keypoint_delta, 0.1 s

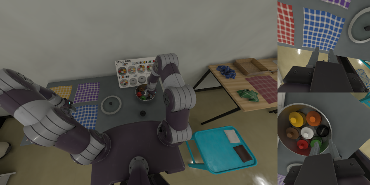R 102 759 442, 0 100 2, 75 1 -67, 33. L -505 665 253, 0 100 -1, 99 0 17, 33. Base. Head -10 58. Camera 1674, 0 85 53, 100 0 0

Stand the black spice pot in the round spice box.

R485501468492500494509499502 L500500500
